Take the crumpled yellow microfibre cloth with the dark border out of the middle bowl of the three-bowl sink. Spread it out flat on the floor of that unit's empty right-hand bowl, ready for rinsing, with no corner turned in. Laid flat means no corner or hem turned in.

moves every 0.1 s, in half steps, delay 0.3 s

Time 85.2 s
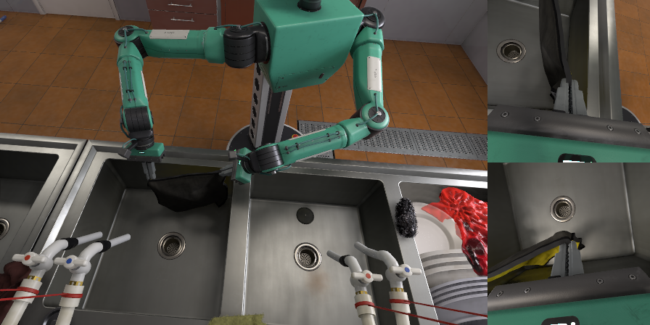C556 R431701364503592460401507508002e406645476 L490702373431570516512488599003e613661402

R502518465496500500500e497502463 L503526458486486503500e494504501
R503520467496500500500 L505526457488488502500
R503520467493500499500 L505528459487488500500
R504520469 L505526461486486498500
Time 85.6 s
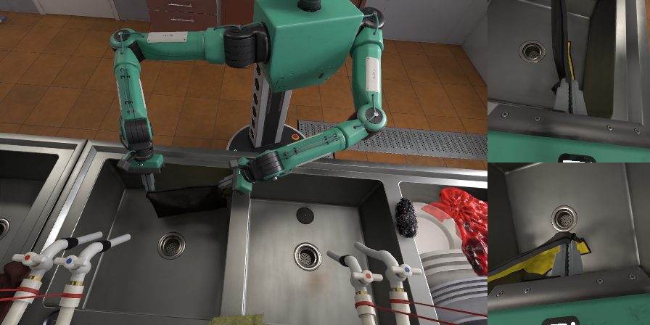C556 R430706355503590457401507508002e405644469 L489708363429570503503498600003e612663403

R504516478496500500500 L504522469488488499500
R503512485 L502514478491492500500
R501504493 L503506492
L502500499
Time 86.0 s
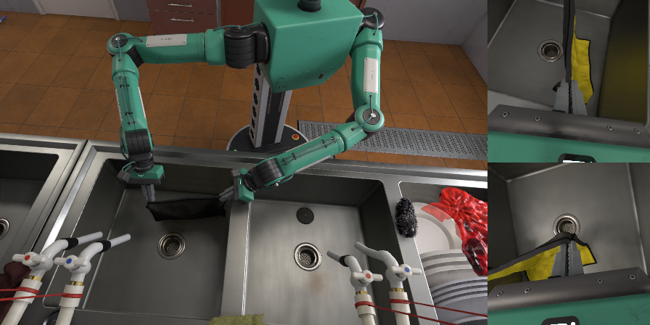C556 R431712347504589454401508508002e405644460 L490715353429570489492508599003e610664403

hold
hold
hold
hold
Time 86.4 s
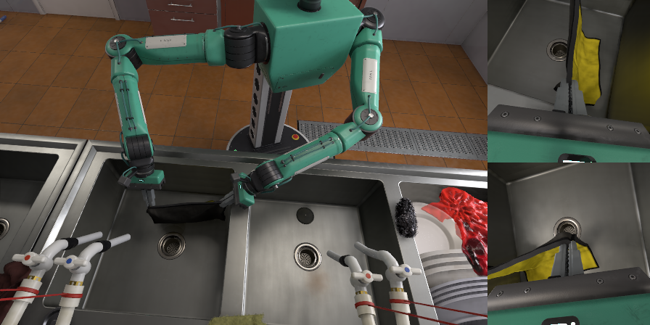C556 R431713345504588453401508508002e405643459 L490717351429569485490511599003e610664403

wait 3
R502494499 L501494497498500501500
R502492495 L500492491497500504500
R499490489 L499488485495500507500
R497488486 L499486480494498510500
R496486484 L498484479494498510500
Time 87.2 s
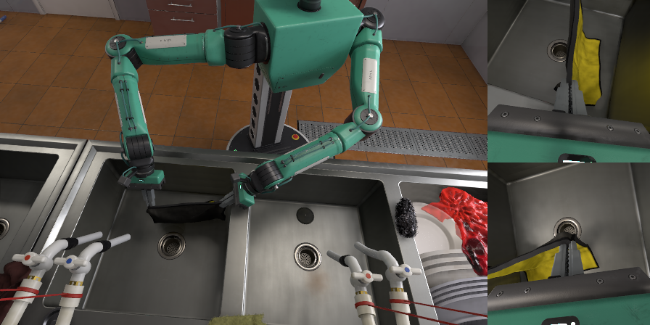C556 R431713345504588453401508508002e405643459 L490716350429569485490511599003e610664403

R497486486 L498484479494500510500
R497486486 L498482479494500510500
R497488486 L498484479496498509500
R497490490 L499486485495498507500
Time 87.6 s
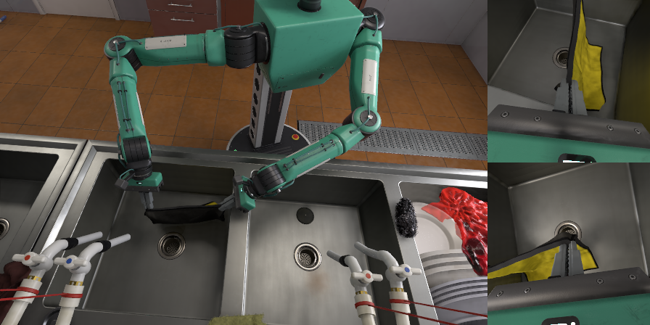C556 R430711342504588453401508508002e405643456 L489714346425564482489514598003e610666404

R499492494 L501490488496500505500
R499492498 L502494495497500504500
R500494500
hold
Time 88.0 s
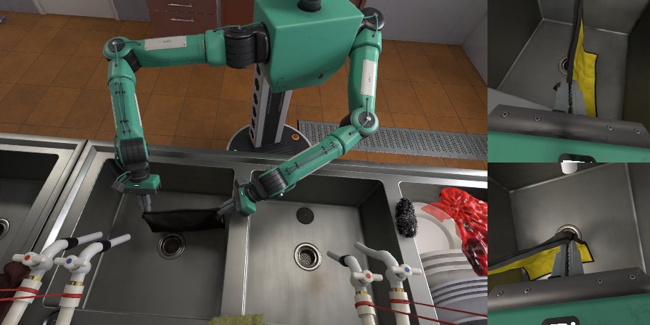C556 R429709338504588453401508508002e405642453 L489711341421558480487517598003e608669405

hold
hold
hold
L502496504
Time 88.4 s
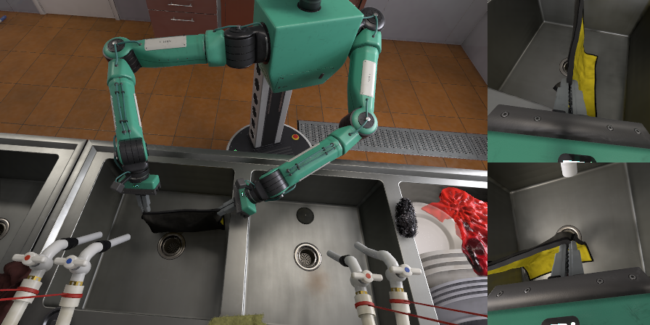C556 R429708338504588453401508508002e405642453 L489711340421558480487517598003e608669405

hold
hold
hold
R501498502
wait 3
R503502510 L503498505499500498500
R502508517 L503500510501500497500
R502516526e499510516 L505502513503500496500e498490496
R505520531 L504504516503498496500
R504522534 L504506516504498495500
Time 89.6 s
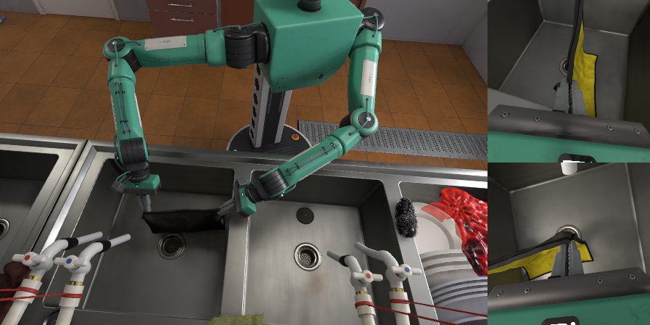C556 R429709339504588453401508508002e405642453 L489711341421558480487517598003e609669405

R505524536 L505506518504498495500
R504524534 L503504519503500494500
R504522534 L502504517502500495500
R503518528 L503502514503500496500
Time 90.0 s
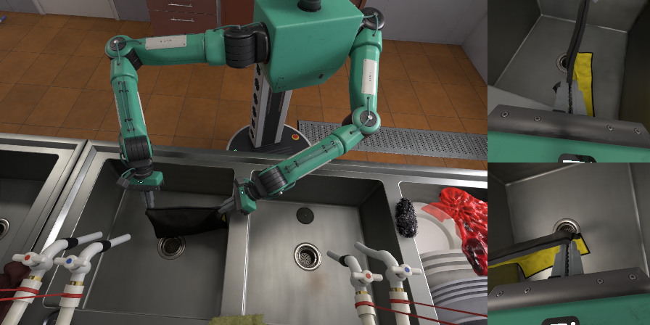C556 R430714345504588453401508508002e405644458 L489712344423561481487514598003e610667404

R504512521 L504502512
R504504512 L502500508502498499500
R501500506
hold
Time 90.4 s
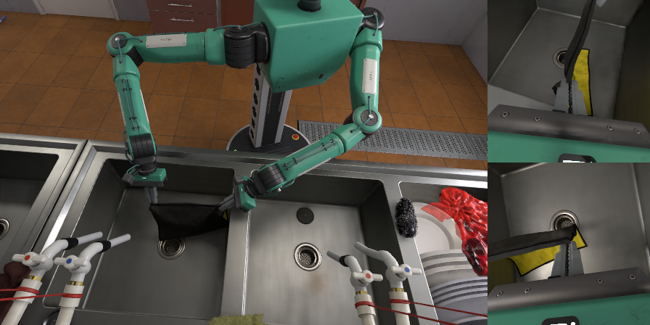C556 R430719351504588453401508508002e405644463 L490714346425564482487513598003e610666404

hold
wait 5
Le495482496
Le494470492
R500496500 L501494502e492472493
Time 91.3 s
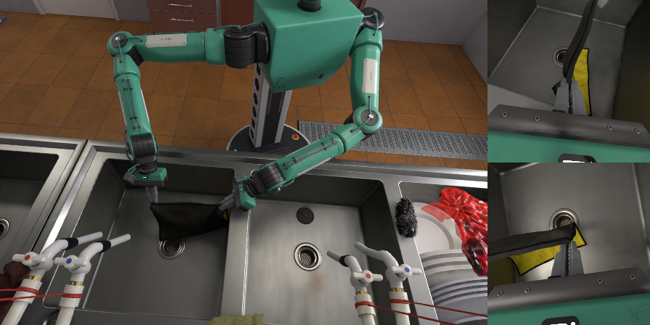C556 R430720352504588453401508508002e405644464 L490714347426564482487512598003e610665404

R496490500e500506500 L496494502500500504500e493492499
R488484499 L490490503500500509500
R480478497 L482488505500498513500
R475472495 L476484506500496518500
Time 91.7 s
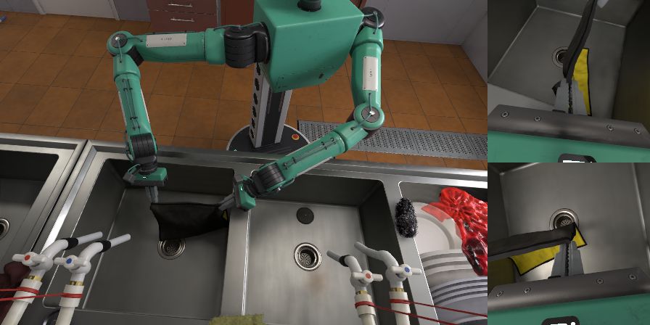C556 R430720352504588453401508508002e405643464 L490714347426564482487512598003e610661402

R472470494 L474484507501496520500
R475470495 L478484505500496518500
R480476497 L482486505500496513500
R488482499 L488490504500498509500
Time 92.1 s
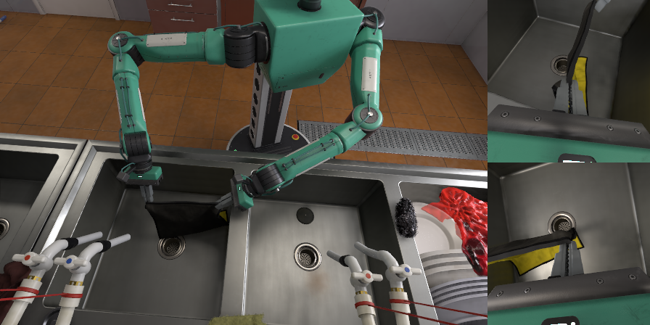C556 R426715351504588453401508508002e405644465 L485712347419556481484510598003e609665404

R494490501
L501496502499500503500
hold
hold
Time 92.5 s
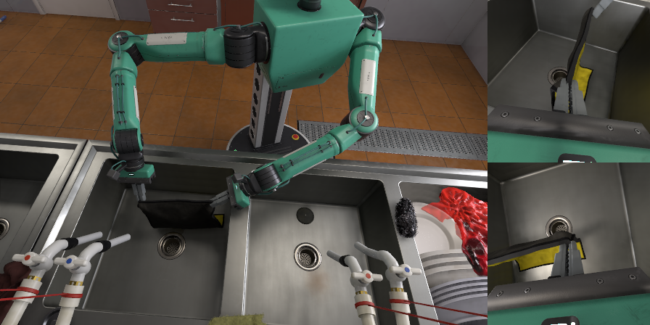C556 R422711350504588453401508508002e405644466 L482710348415550480482508598003e608668405

hold
hold
hold
hold
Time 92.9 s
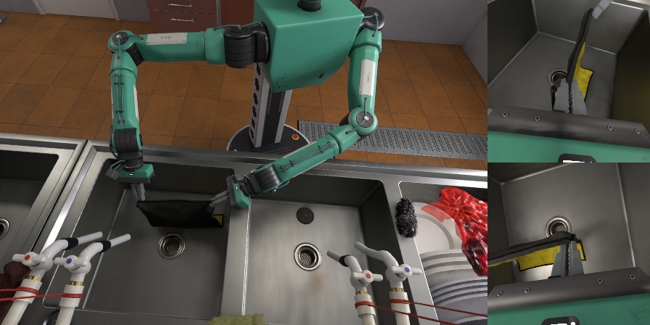C556 R422711350504588453401508508002e405644466 L482709348415549480482508598003e608669405

hold
hold
hold
hold
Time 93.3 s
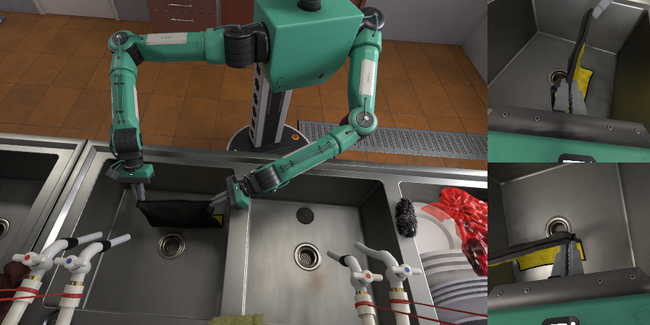C556 R422711350504588453401508508002e405644466 L482709348415549480482508598003e608669405

hold
L502496504500500500537
hold
hold
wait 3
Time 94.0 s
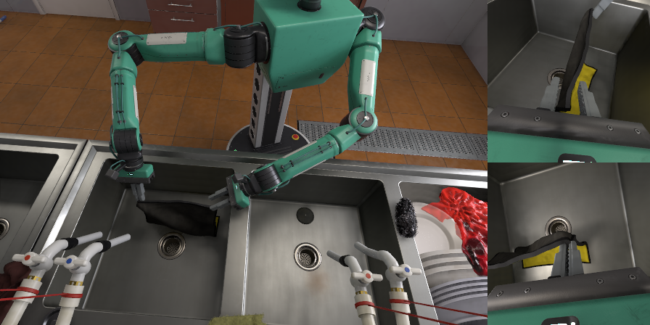C556 R422711350504588453401508508002e405644466 L482709348415549480482508598039e608668405

hold
hold
hold
hold
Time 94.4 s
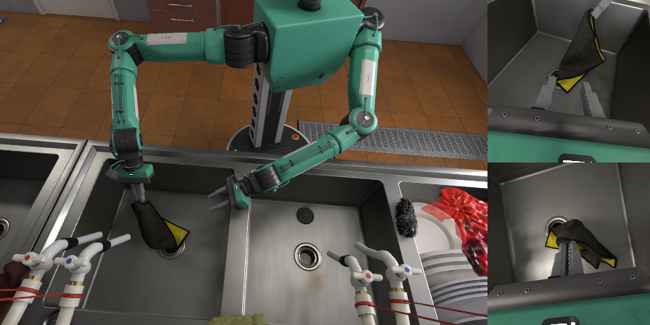C556 R422711350504588453401508508002e405644466 L482709348415549480482508598040e608668405

hold
hold
hold
hold
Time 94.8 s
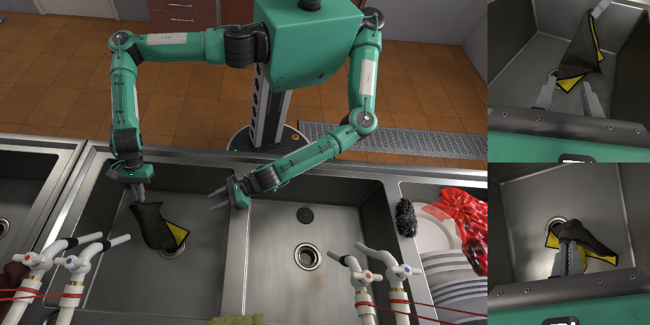C556 R422711350504588453401508508002e405644466 L482709348415549480482508598040e608668405

hold
hold
hold
hold
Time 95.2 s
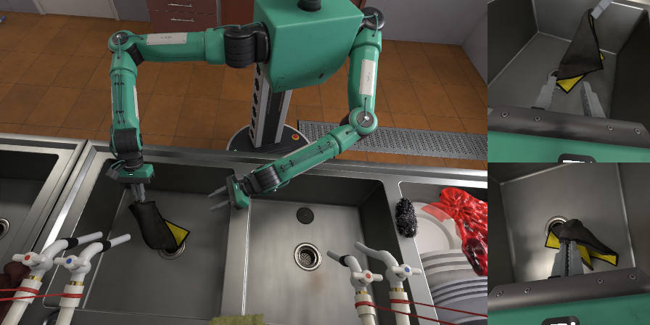C556 R422711350504588453401508508002e405644466 L482709348415549480482508598040e608668405

hold
hold
hold
hold
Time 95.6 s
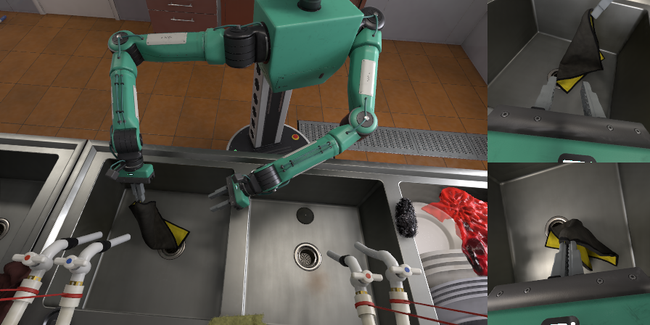C556 R422711350504588453401508508002e405644466 L482709348415549480482508598040e608668405

hold
hold
hold
hold
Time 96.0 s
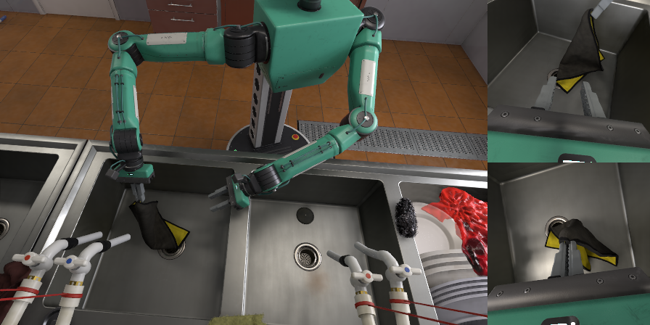C556 R422711350504588453401508508002e405644466 L482709348415549480482508598040e608668405

hold
hold
hold
hold
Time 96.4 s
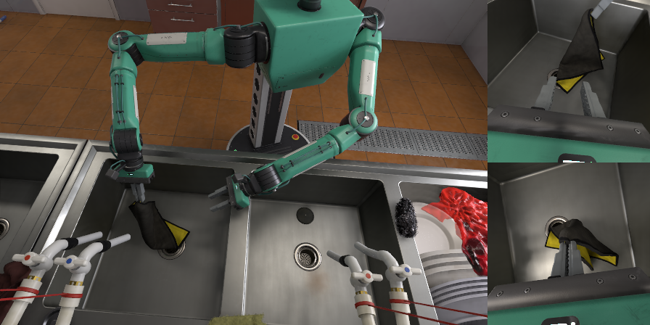C556 R422711350504588453401508508002e405644466 L482709348415549480482508598040e608668405

hold
R496510488498502501500 L509492504
R489524474497502504500e498500467 L515484508497500499500
R482540457496502505500e499498446 L518482509496500497500
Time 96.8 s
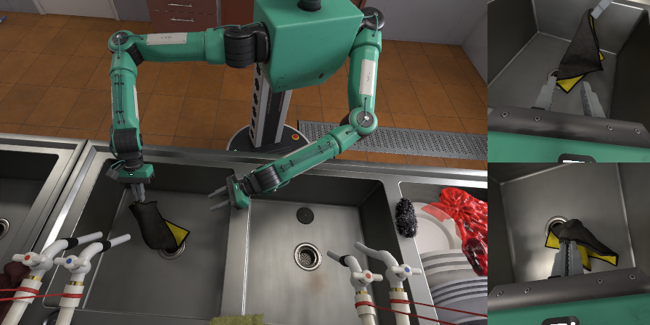C556 R422711350504588453401508508002e405644466 L482709348415549480482508598040e608668405

R477550447496504505500e501494432 L518480509496502497500
R472554442494506505500e503488419 L523474510495502496500
R471554441494506505500 L529468512494502497500
R472556442495504507500 L532464515493504495500e534458487
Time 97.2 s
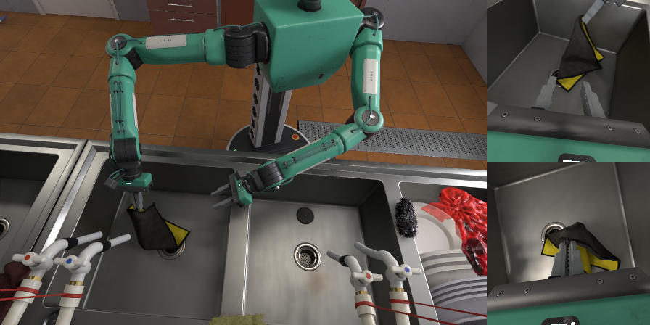C556 R419718343501587451401506509002e405644460 L484707349416549479482510598040e612666404

R474554441495504507500e518472400 L534466514493504495500e535456489
R472556442495506507500e524478395 L534464514493504495500
R475560443494506505500e530496398 L533466516495502494500
R472556442492504506500e536508405 L532464515495502496500
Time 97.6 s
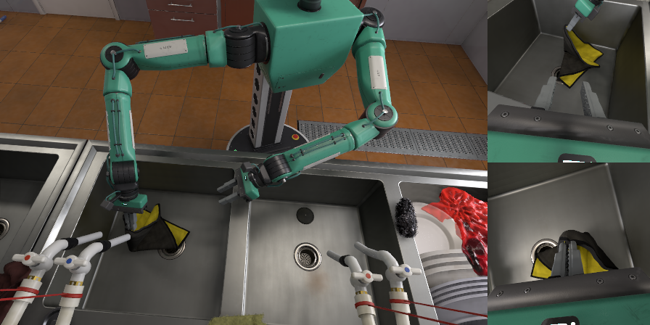C556 R412730330496585448401503513002e406641443 L490700351417551479484515598040e619658401

R472556442494504505500 L532464515494504497500
R472556442495506507500e546534411 L534466514493504495500
R473554440495506507500e549548420 L532466515495502494500
R473560444495506507500e553564425 L532466515495502494500
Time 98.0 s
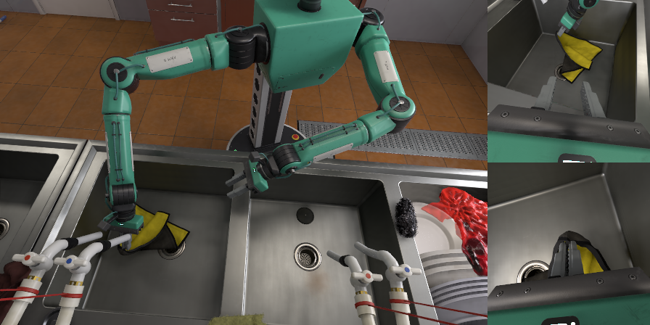C556 R406744315490582444401499516002e414639418 L498693354418553478487520597040e629646399

R471556441494506505500 L532468515493504495500
R470556439494506505500 L527472513
R473552440495504507500 L519478510496502497500
R477544456495504507500 L516482510496502497500
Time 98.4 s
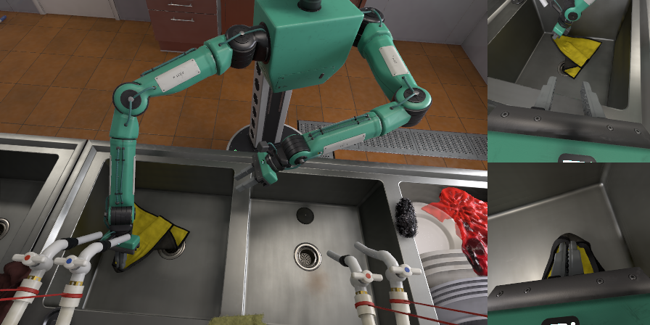C556 R401755303485580442402496519002e421647406 L504687356420556477489524596040e634639399

R483534473496504505500 L516482510496502497500
R490518489
hold
R500494504
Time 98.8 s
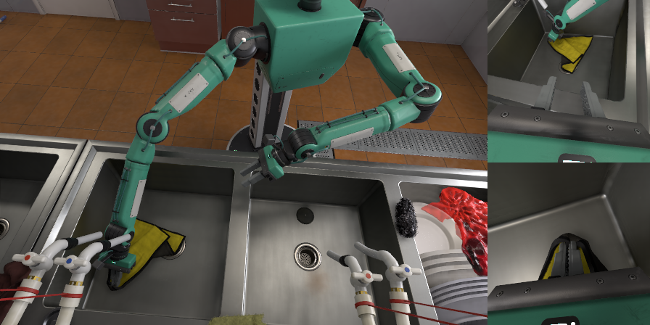C556 R395767291480577439403493522002e439672395 L509682358421557477492528596040e640634399

hold
hold
hold
R505492504
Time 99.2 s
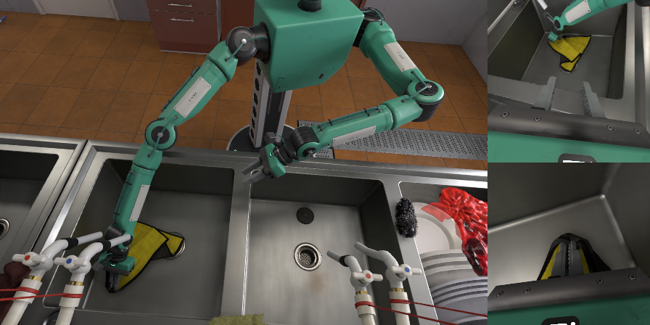C556 R394768291480577439403492523002e441675395 L509682358421557477492528596040e640634399

R505492506
hold
hold
hold
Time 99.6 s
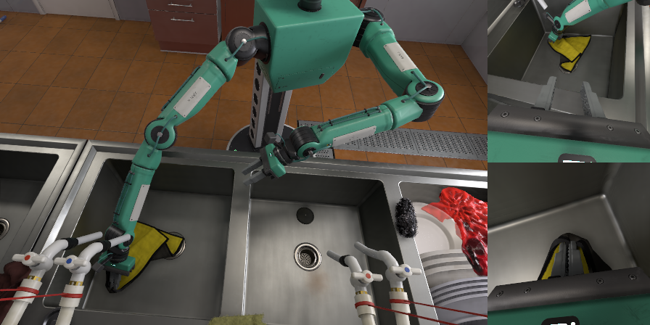C556 R394768291480577439403492523002e441674395 L509682358421557477492528596040e640634399

hold
R504494503 L502498504
hold
hold
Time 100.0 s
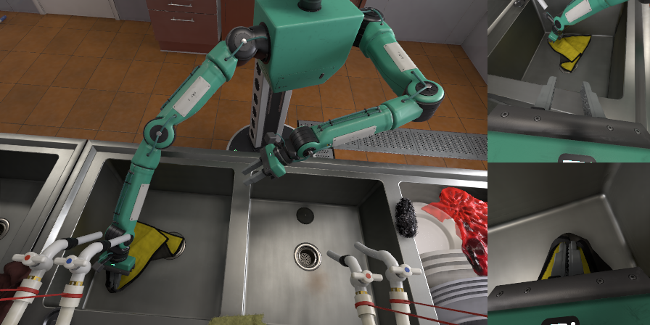C556 R395768291480577439403492523002e440674395 L509682358421557477492528596040e640634399

hold
hold
hold
hold
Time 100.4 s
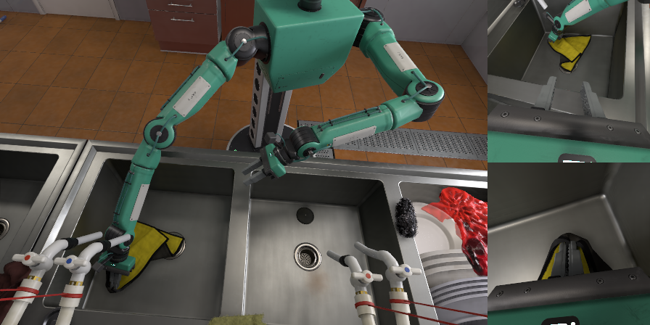C556 R395768291480577439403492523002e440674395 L509682358421557477492528596040e640634399

hold
R505494504500500500538
hold
hold
hold
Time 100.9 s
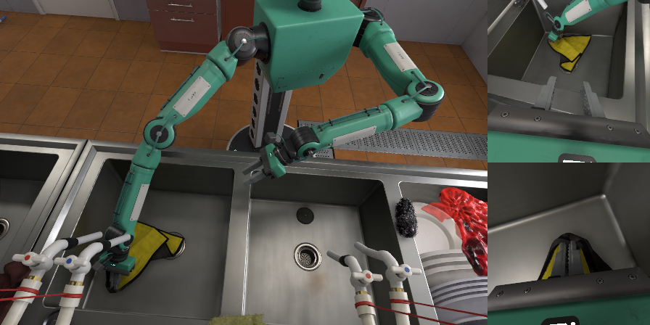C556 R395768291480577439403492523002e440674395 L509682358421557477492528596040e640634399

hold
hold
hold
R506482508500502500500
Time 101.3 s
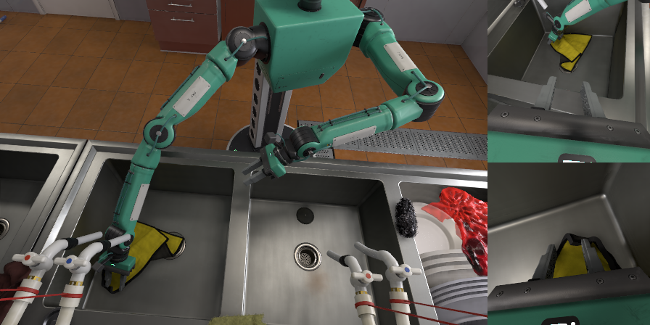C556 R395767291480577439403492523040e440674395 L509682358421557477492528596040e640634399

R512468519503504501500
R516460530504506500500
R523460540504506498500 L502496504
R528462544503508496500e465424511
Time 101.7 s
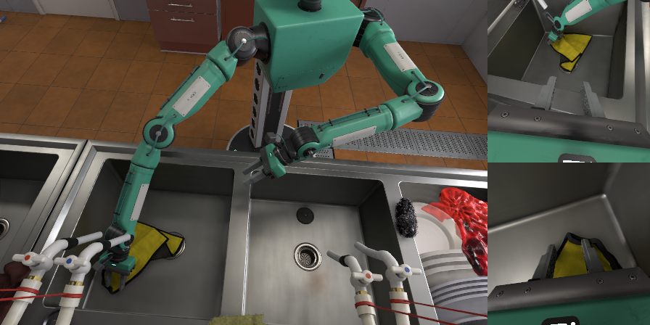C556 R395767291480577439403492523040e438672395 L509682358421557477492528596040e640634399

R530468550504512495500e467440519
R532474553504518495500e469454527
R534474552504520495500e468470535
R540472556504522495500e469476539
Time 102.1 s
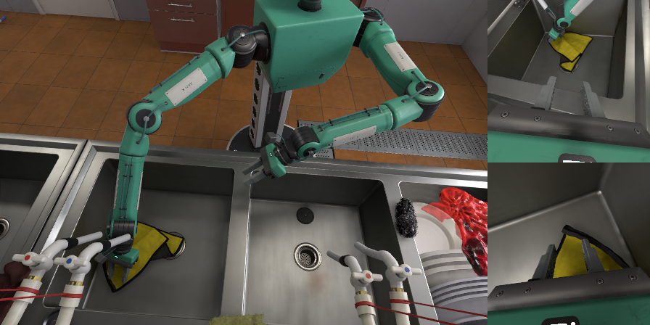C556 R400758298477579443404493528040e428651398 L509682358421557477492528596040e640634399

R550470566503526494500
R561470574503530494500
R567478576505532493500
R572488573505534493500
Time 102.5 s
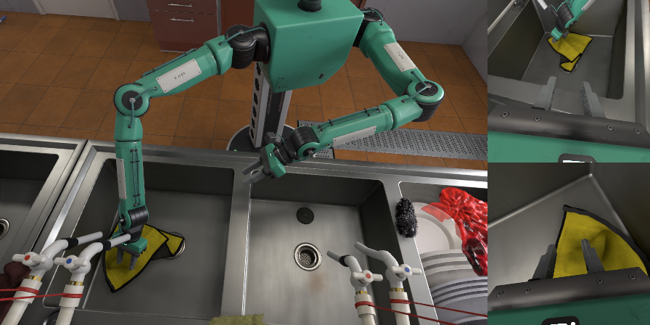C556 R407753310472581449410495542040e420644408 L509682358421557477492528596040e640634399

R573500566503536494500
R576510564502536495500
R577514561502534495500
R570514556502532495500e516506471
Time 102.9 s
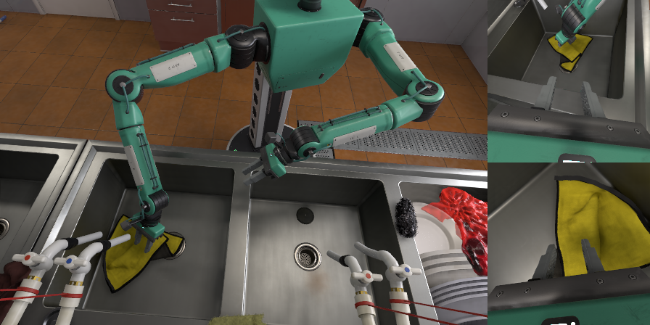C556 R419750323466584458420498560040e416642414 L509682358421557477492528596040e640634399

R557512545502526495500e516506474
R537506528501518497500
hold
hold
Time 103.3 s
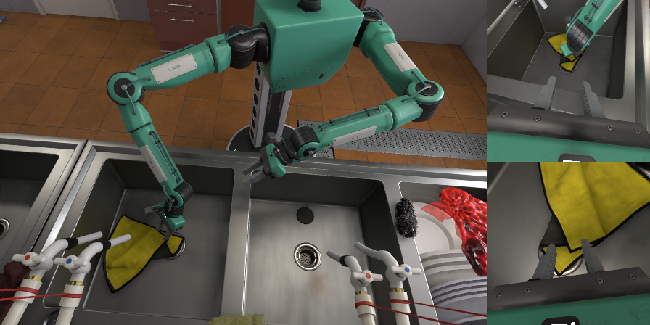C556 R436753337459586469440500580040e419643410 L509682358421557477492528596040e640634399

R499498503
hold
hold
hold
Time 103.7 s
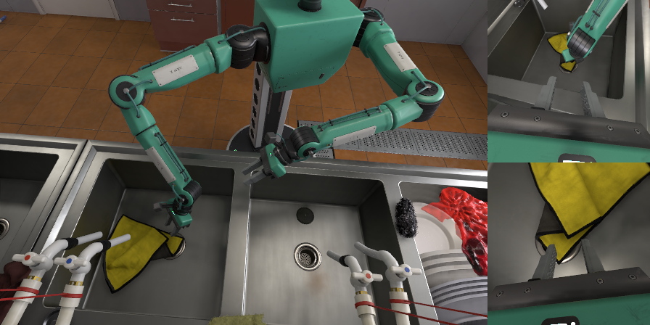C556 R439754339458586472444500583040e419644409 L509682358421557477492528596040e640634399

R498500501
hold
hold
hold
R497502499502506499500
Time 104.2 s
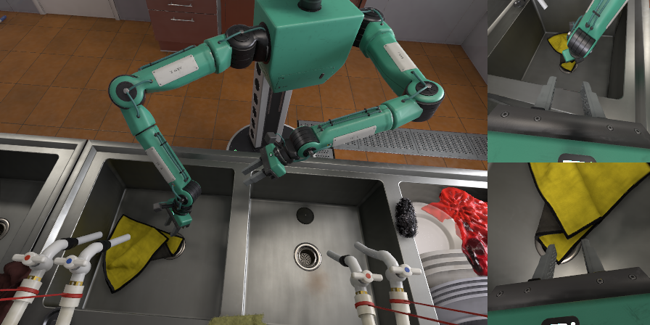C556 R439754339458586472444500583040e419644409 L509682358421557477492528596040e640634399

R495506496503514496500
R493512490502522495500
R492514489502528495500
R490516489503530496500
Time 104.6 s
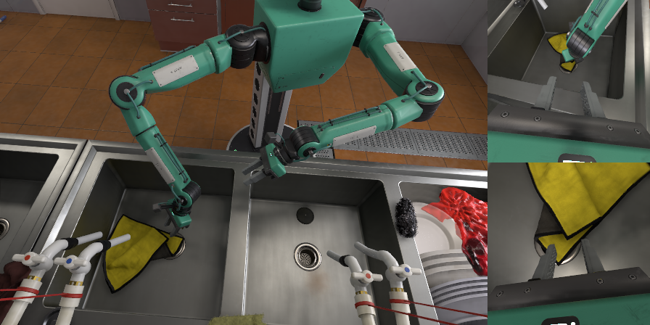C556 R438755339458587475448500585040e420644408 L509682358421557477492528596040e640634399

R489520492503526496500
R487528493503516496500
R487532496
R489526497
